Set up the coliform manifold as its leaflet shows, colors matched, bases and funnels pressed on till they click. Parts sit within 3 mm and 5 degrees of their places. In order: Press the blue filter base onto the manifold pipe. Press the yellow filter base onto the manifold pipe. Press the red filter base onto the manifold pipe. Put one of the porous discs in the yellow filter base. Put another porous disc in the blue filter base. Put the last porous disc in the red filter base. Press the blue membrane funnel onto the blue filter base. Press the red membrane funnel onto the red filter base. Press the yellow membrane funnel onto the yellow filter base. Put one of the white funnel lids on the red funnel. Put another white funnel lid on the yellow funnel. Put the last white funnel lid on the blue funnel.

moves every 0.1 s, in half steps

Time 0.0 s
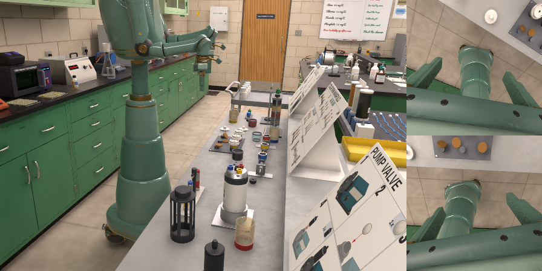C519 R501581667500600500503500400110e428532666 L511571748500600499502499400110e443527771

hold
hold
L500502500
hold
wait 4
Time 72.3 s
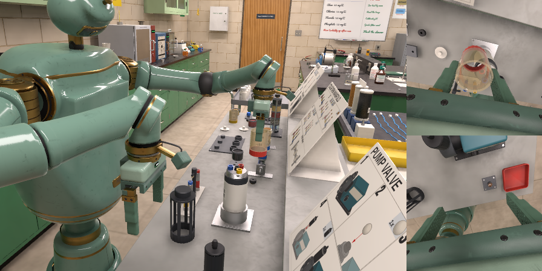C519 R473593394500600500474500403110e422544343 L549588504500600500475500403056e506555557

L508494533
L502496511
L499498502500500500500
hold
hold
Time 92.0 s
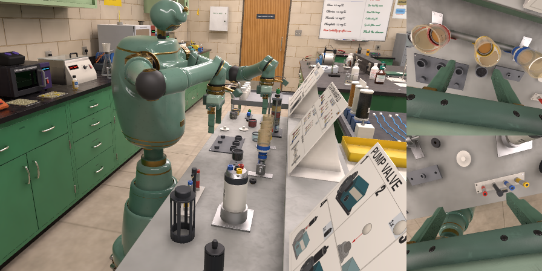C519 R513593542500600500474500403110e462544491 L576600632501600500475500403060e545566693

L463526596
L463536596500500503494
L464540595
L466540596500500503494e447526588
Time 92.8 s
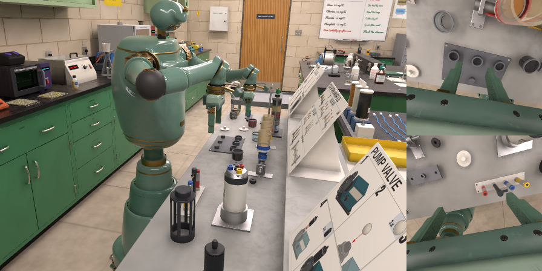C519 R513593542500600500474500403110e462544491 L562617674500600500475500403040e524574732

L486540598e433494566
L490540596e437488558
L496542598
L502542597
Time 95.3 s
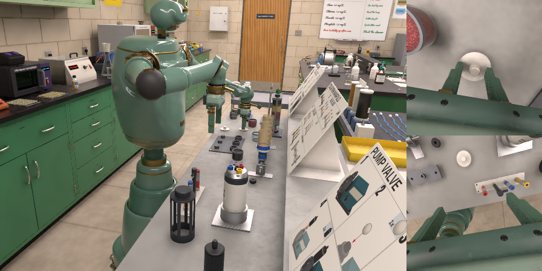C519 R513593542500600500474500403110e462544491 L568656737500600500475500403040e502575748

L500498500500500500460
hold
hold
hold
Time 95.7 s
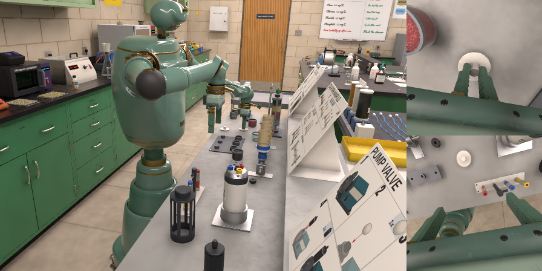C519 R513593542500600500474500403110e462544491 L569656737500600500475500403016e502575748

L500496500
L500474500
L500448497
L502428484
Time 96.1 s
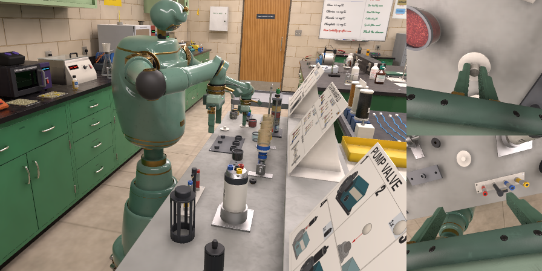C519 R513593542500600500474500403110e462544491 L569649736500600500475500403016e501571750

L505416469
L513420448
L516432430
L518442420
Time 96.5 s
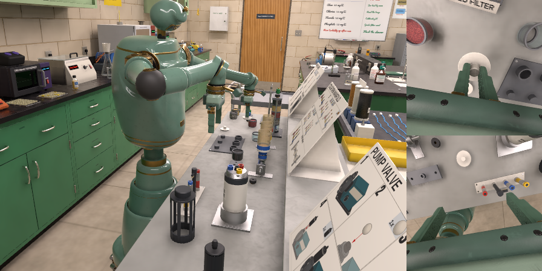C519 R513593542500600500474500403110e462544491 L571633724500600500475500403016e504566751

L519448415
L520450411
L521450412
L520450414
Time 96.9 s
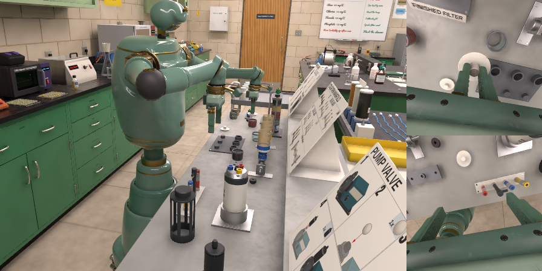C519 R513593542500600500474500403110e462544491 L576621705500600500475500403016e513570744

L518450412
L518450412
L520450414
L519450415
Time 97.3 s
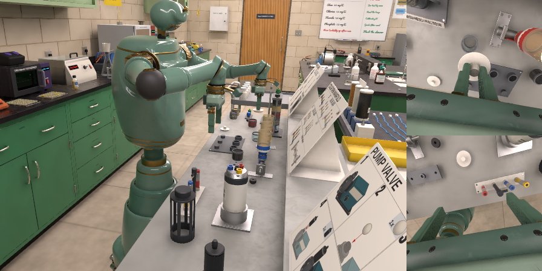C519 R513593542500600500474500403110e462544491 L580610686500600500475500403016e525569734

L520448414498500499500e553488442
L520448414e551484438
L518450412e549476434
L519450415e545470434
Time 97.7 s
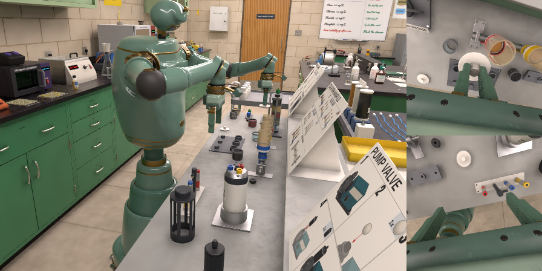C519 R513593542500600500474500403110e462544491 L584599666500600500475500403016e536565720

L518456420
L513482438
L507508459
L504512481
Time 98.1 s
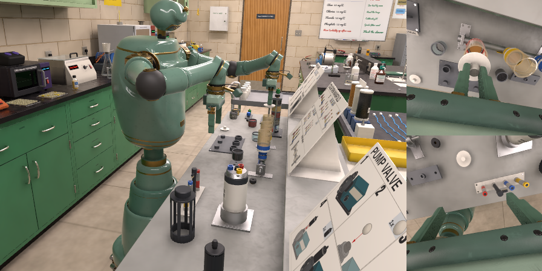C519 R513593542500600500474500403110e462544491 L587597654500600500475500403016e542562708

hold
hold
hold
L499518502
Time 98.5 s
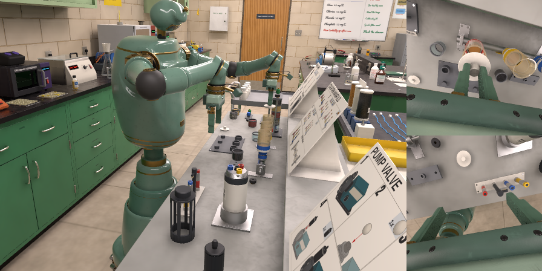C519 R513593542500600500474500403110e462544491 L587597654500600500475500403016e542562708

L499536502
L497540500
L498536499
L498530499e493526495
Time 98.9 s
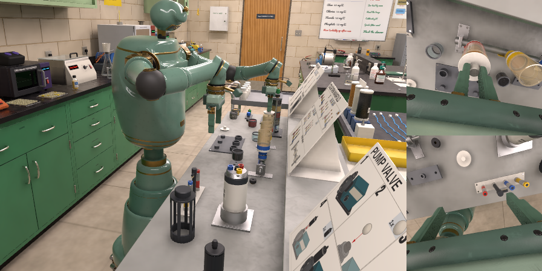C519 R513593542500600500474500403110e462544491 L587606654500600500475500403016e541568708

L499522502e493522495
L499516502
L499514502500500500515
L500508500
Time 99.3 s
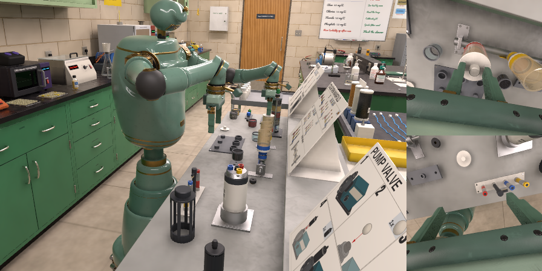C519 R513593542500600500474500403110e462544491 L587610654500600500475500403031e540571707

hold
hold
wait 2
L497472500
L495448507
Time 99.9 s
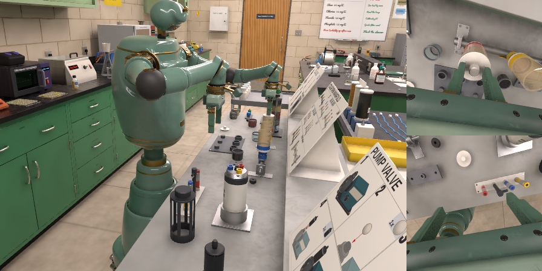C519 R513593542500600500474500403110e462544491 L587607654500600500475500403031e540570707

L481456530
L464478558500500500503
L453506577
L449530582e449520579
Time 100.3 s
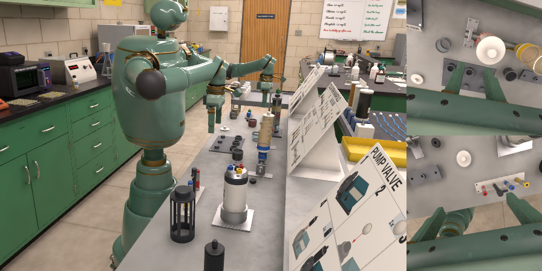C519 R513593542500600500474500403110e462544491 L581602665501600500475500403034e536566720

L448540586
L448540586
L447540585
L447542585
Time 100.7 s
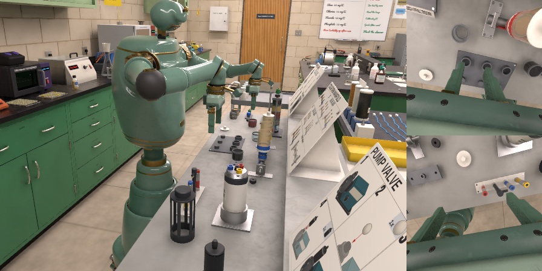C519 R513593542500600500474500403110e462544491 L570611684501600499475500403034e521569737

L450540584502500501500
L448538586502500501503
L448538583
L447538585
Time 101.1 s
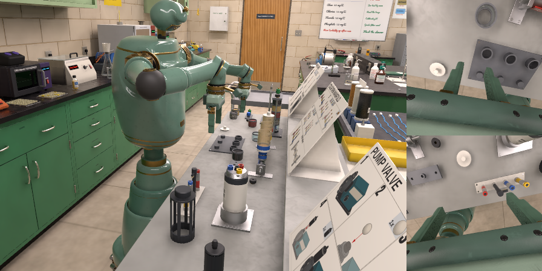C519 R513593542500600500474500403110e462544491 L559620702500600500475500403037e505561751

L450538584
L450538584
L450538584
L451540583
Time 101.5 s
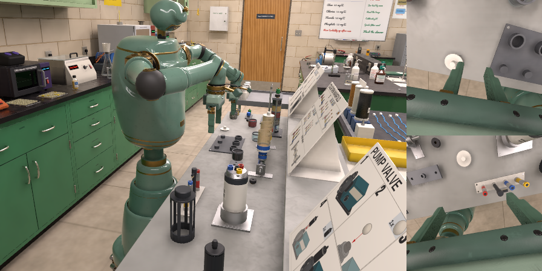C519 R513593542500600500474500403110e462544491 L547629720500600500475500403037e495540758

L455548576
L461558565
L474562543
L488558521
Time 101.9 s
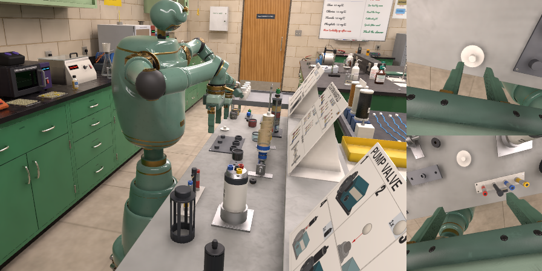C519 R513593542500600500474500403110e462544491 L539642734500600500475500403037e493535758

L497534505
hold
L498498499
L498498499
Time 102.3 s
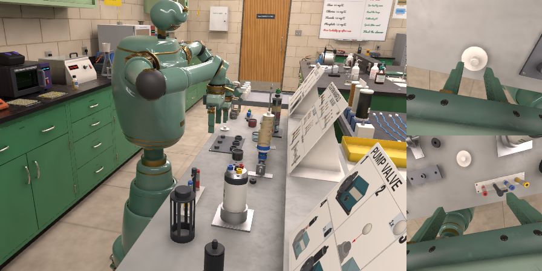C519 R513593542500600500474500403110e462544491 L539646735500600500475500403037e494539758

hold
hold
hold
L500500497
hold
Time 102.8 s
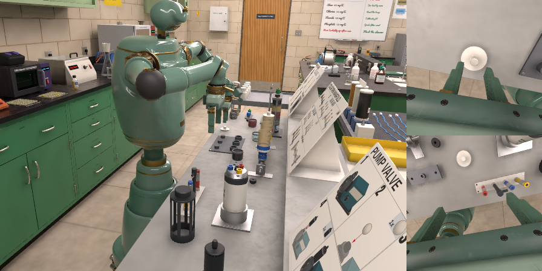C519 R513593542500600500474500403110e462544491 L539646735500600500475500403037e494539758

hold
L500498500
hold
L500510500
L499530502
L497544500
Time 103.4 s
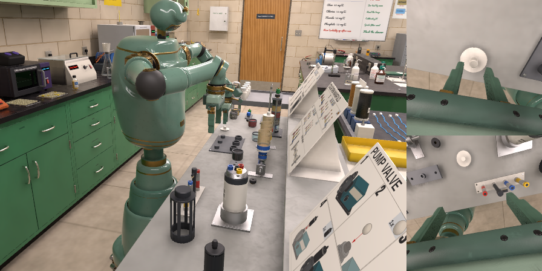C519 R513593542500600500474500403110e462544491 L539649735500600500475500403037e494541758

L499546502
L499534502
hold
L500502500
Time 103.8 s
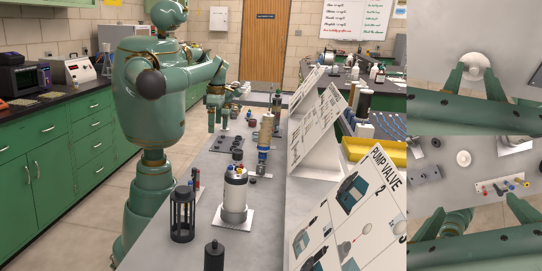C519 R513593542500600500474500403110e462544491 L539656735500600500476500403037e495548758

hold
L500500500500500500463
hold
hold
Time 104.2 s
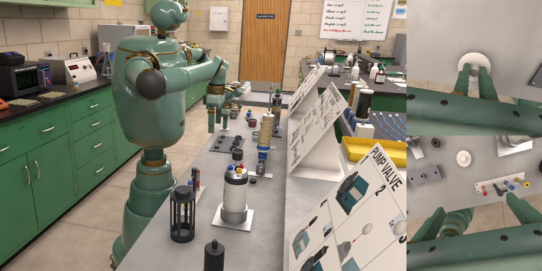C519 R513593542500600500474500403110e462544491 L539656735500600500476500403016e495548758

hold
L500484500
L498458499
L501434488
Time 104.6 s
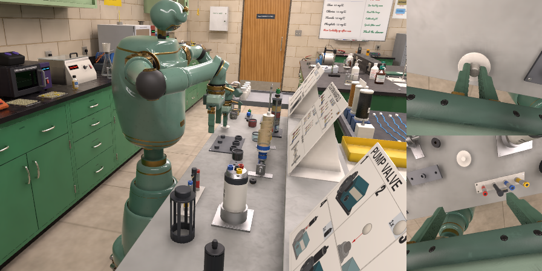C519 R513593543500600500474500403110e462544491 L539650735500600500475500403016e495544758

L502418470
L501418447
L503434424
L506450409
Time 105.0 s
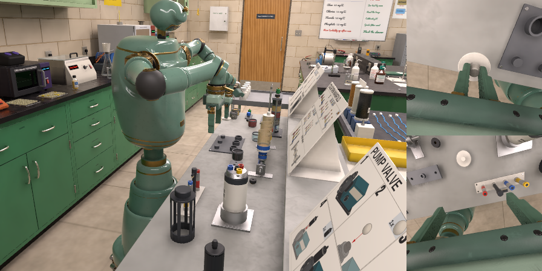C519 R513593542500600500474500403110e462544491 L539634721500600500476500403016e494535758

L507458404
L509460401
L513460399
L517462401
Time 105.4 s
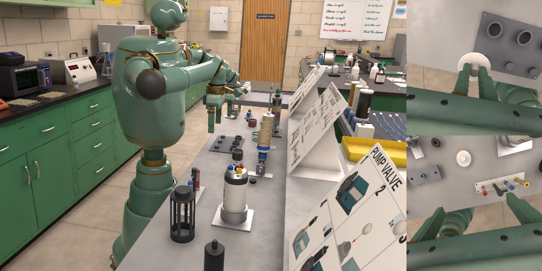C519 R513593542500600500474500403110e462544491 L542625700500600500476500403016e498550757

L521464402
L527462401
L531464402
L534464404
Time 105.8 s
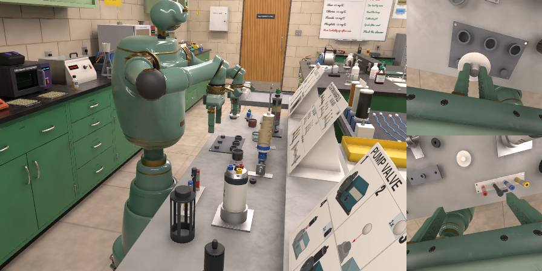C519 R513593542500600500474500403110e462544491 L548617679500600500475500403016e512571744

L536464405
L540464406
L545468409
L548468412
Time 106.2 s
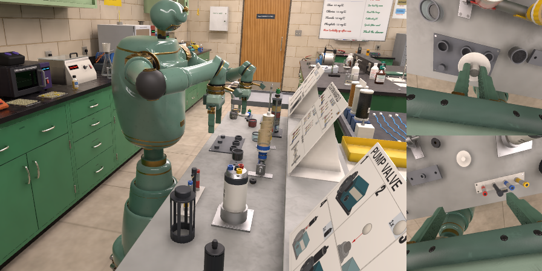C519 R513593542500600500474500403110e462544491 L557610658499600501475501403016e529573726

L551466411
L552468414e548488412
L553468412e542488407
L552470414
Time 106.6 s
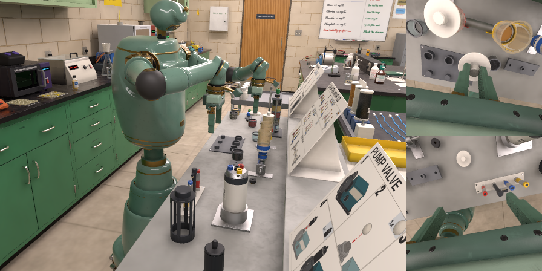C519 R513593542500600500474500403110e462544491 L569603639499600501475501403016e541569706

L550470416
L546472422
L538478436
L526486457
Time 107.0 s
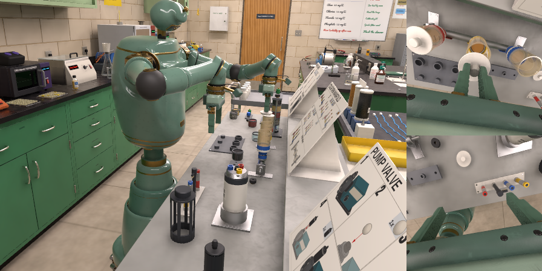C519 R513593542500600500474500403110e462544491 L578597624499600501475501403016e546563687

L512494484
hold
hold
hold
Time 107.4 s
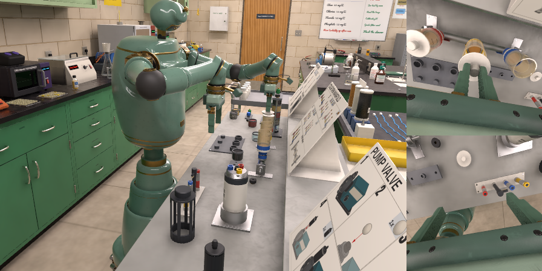C519 R513593542500600500474500403110e462544491 L579597623500600500475500403016e546563684

hold
L500518500e493522495
L500534500
L500540500
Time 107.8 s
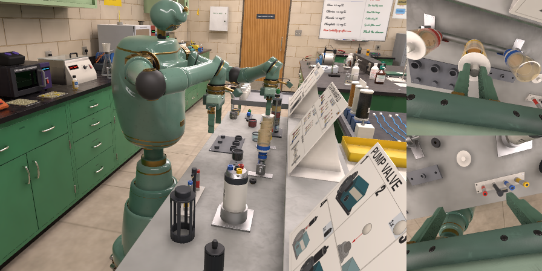C519 R513593542500600500474500403110e462544491 L579602622500600500475500403016e545567683

L499538502
L497530500
L497520500
L498514499
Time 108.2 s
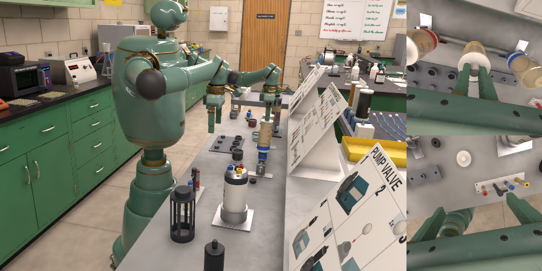C519 R513593542500600500474500403110e462544491 L579608623500600500475500403016e544571683

L500514500500500500515
L500510500
hold
L499498502
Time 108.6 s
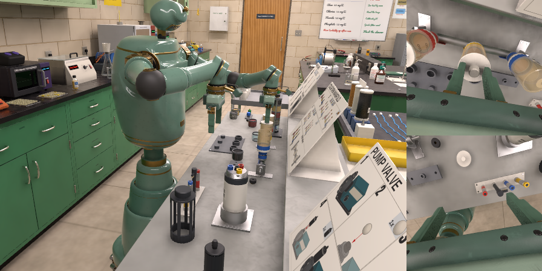C519 R513593542500600500474500403110e462544491 L579610622500600500475500403031e543573683

hold
hold
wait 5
R509522501500500500490 L498472503
R522548503500500500474 L493448507
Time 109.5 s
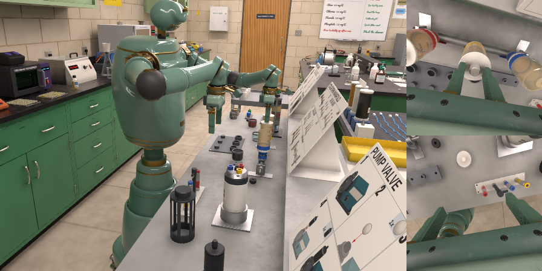C519 R514595542500600500474500403100e463545492 L579607623500600500475500403031e544571684

R532570503 L471458533e506478546
R539582503500500500483 L447482563e495496583
R541588507 L433498580e485502600
R541588507500498497483 L429504582e476502599
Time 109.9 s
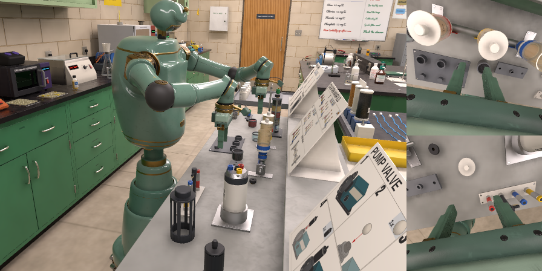C519 R522612543499600500474500403067e469555495 L569602634501600500475500403031e543568699

R542590503 L427508581
R540592502500500497489 L431508579500500503500
R535594503 L442508567
R527590504 L456506552
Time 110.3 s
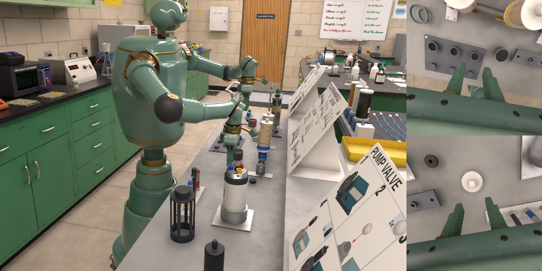C519 R531633544499600500474500403039e475566500 L555603651501600500475500403031e536568718

R518580503500498497500 L473504530
R509562501
R503534500 L497500500
R500510500
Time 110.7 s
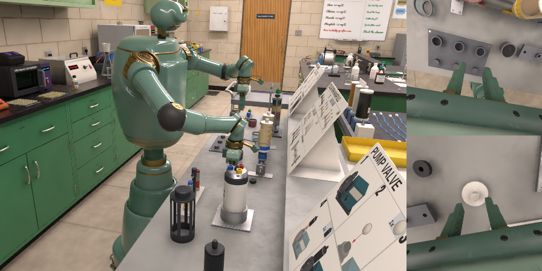C519 R533646544500600500475500403039e477573504 L552604654500600500475500403031e534568722

hold
hold
hold
hold
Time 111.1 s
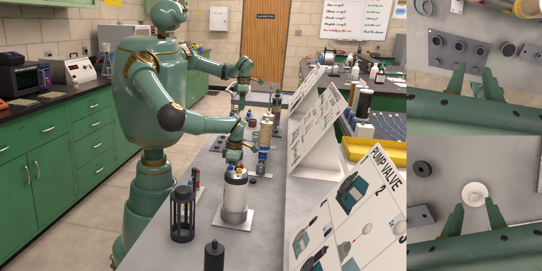C519 R533646544500600500475500403039e476573504 L552604654500600500475500403031e534567722

R498518499
R498538496
R498544496
R500538500
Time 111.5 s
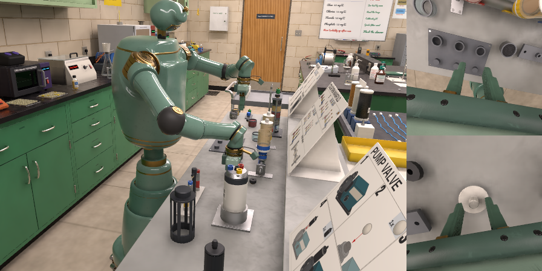C519 R533654543500600500475500403039e476576505 L552604654500600500475500403031e534567722

R499522502
hold
hold
R500498500500500500461
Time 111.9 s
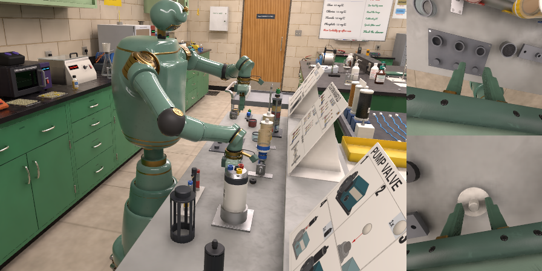C519 R533656544500600500475500403039e476578506 L552604654500600500475500403031e534567722

hold
hold
hold
R500494500
R500472500
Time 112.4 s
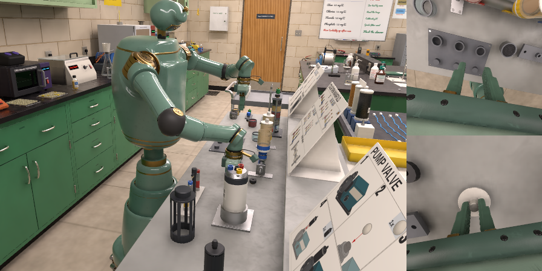C519 R533655544500600500475500403016e476577506 L552604654500600500475500403031e534567722

R502446501
R504422508
R510404514
R520398524
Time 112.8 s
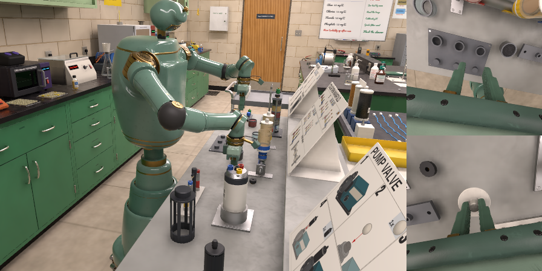C519 R534640545501600500475500403016e477570503 L552604654500600500475500403031e534567722

R529402535
R537412548
R544420559
R550430565
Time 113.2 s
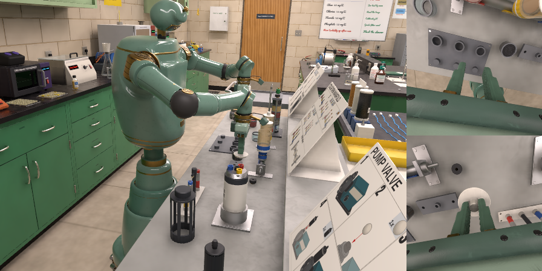C519 R542620555500600500475500403016e488561507 L552604654500600500475500403031e534567722

R553440570
R556446572
R556446572
R557446575
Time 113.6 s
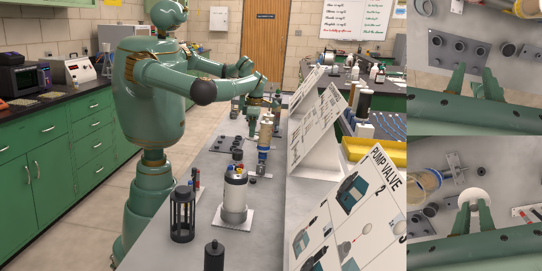C519 R555608571500600500475500403016e503553521 L552604654500600500475500403031e534567722

R555446574
R556446572
R554452568
R544480556
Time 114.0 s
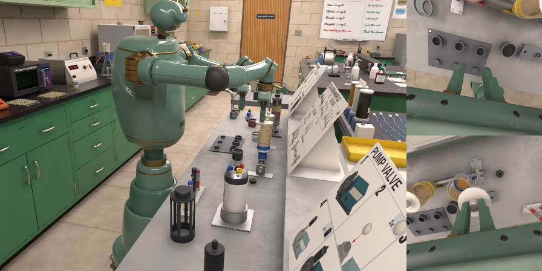C519 R567596586499600500475500403016e513546539 L552604654500600500475500403031e534567722

R529506538
R513512517
R502504504
hold
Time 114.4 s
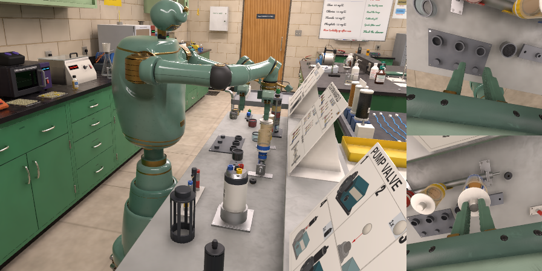C519 R571598591500600500476500403016e515546546 L552604654500600500475500403031e534567722

R498500499
R500504500
R501516498
R500530497
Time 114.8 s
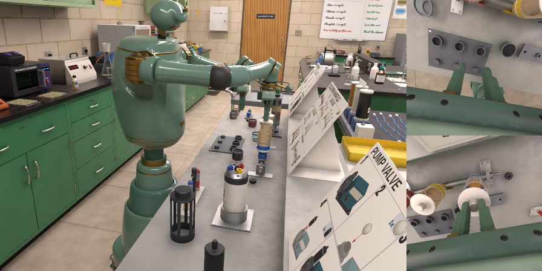C519 R571599591500600500476500403016e515547546 L552604654500600500475500403031e534567722

R497536498
R497534498
R498528499
R500520500
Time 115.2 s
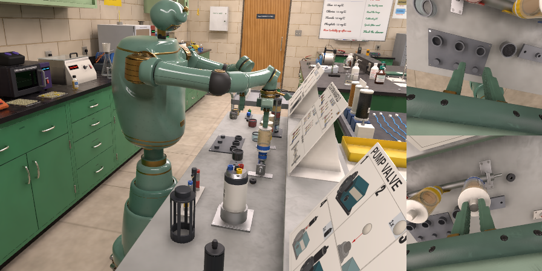C519 R571607591500600500476500403016e515552546 L552604654500600500475500403031e534567722

R500516500
R498514499500500500516
R498508499
hold
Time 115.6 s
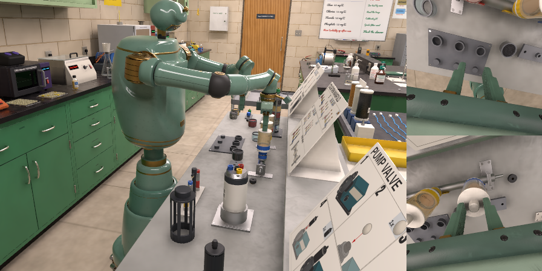C519 R571610591500600500475500403032e515554546 L552604654500600500475500403031e534567722

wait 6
R499498502
hold
hold
hold
R498476499
